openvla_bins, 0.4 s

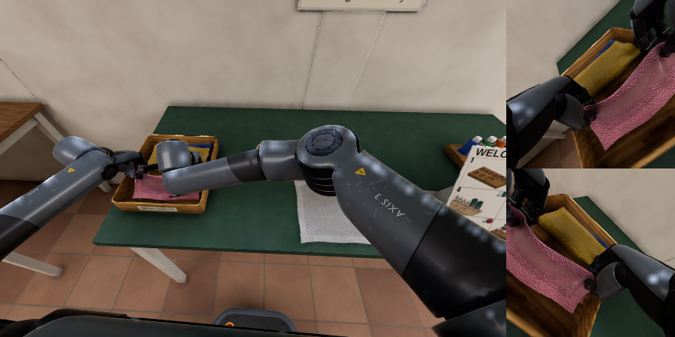R -216 27 694, 0 68 73, -8 -73 68, 3, tips 19 43 121, 25 62 125, 6 62 125, -13 55 121. L -394 25 697, 0 69 72, -14 72 -68, 0, tips 18 -44 121, 25 -61 125, 6 -59 124, -13 -54 121. Base. Head 4 50. Camera 629, 0 -64 -77

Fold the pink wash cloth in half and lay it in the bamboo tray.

128 124 135 126 128 128 0 128 128 128 128 128 128 128 128 128 128 128 128 128 124 136 126 128 128 0 128 128 128 128 128 128 128 128 128 128 128 128 128 128 128 128 128
